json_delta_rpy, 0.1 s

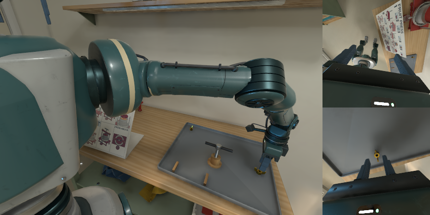R -210 -681 61, 0 0 -100, 36 -93 0, 36. L 411 -66 553, 0 0 -100, 0 -100 0, 110. Base. Camera -303 -94 522, 71 -53 -45, -59 -81 2

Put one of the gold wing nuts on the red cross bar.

{"right": {"position": {"x": 0.4, "y": -0.2, "z": -7.5}}}
